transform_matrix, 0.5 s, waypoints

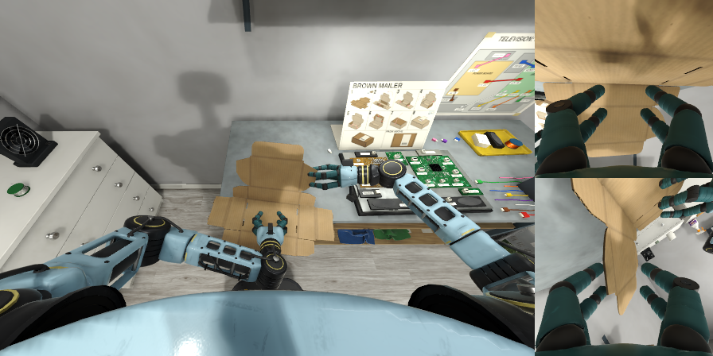R 475 -168 153, 24 89 -40, -74 43 52, 48, tips 19 -34 132, 19 31 131, -19 31 132, -19 -31 132. L 359 -11 53, 83 0 -56, 1 100 1, 53, tips 18 36 131, 19 -33 131, -19 -32 131, -19 32 131. Base. Head 0 56. Camera 124 -2 669, 56 0 -83, 0 -100 0
right matrix: -0.635 -0.736 0.235 0.475 -0.168 0.429 0.888 -0.168 -0.754 0.524 -0.396 0.153; gripper: 0.048; thumb: 0.019 -0.034 0.132; index: 0.019 0.031 0.131; middle: -0.019 0.031 0.132; ring: -0.019 -0.031 0.132
left matrix: -0.560 0.007 0.829 0.359 0.009 1.000 -0.003 -0.011 -0.829 0.006 -0.560 0.053; gripper: 0.053; thumb: 0.018 0.036 0.131; index: 0.019 -0.033 0.131; middle: -0.019 -0.032 0.131; ring: -0.019 0.032 0.131
base: 0.000 0.000 0.000
head: -0.002 0.980

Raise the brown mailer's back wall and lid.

right matrix: -0.930 -0.271 0.247 0.437 -0.120 0.862 0.492 -0.166 -0.346 0.428 -0.835 0.167; gripper: 0.060; thumb: 0.019 -0.038 0.131; index: 0.019 0.038 0.131; middle: -0.019 0.038 0.131; ring: -0.019 -0.038 0.131
left matrix: -0.558 0.005 0.830 0.287 0.008 1.000 -0.001 -0.016 -0.830 0.006 -0.558 0.050; gripper: 0.062; thumb: 0.018 0.040 0.131; index: 0.019 -0.039 0.131; middle: -0.019 -0.039 0.131; ring: -0.019 0.039 0.131
head: -0.005 0.979
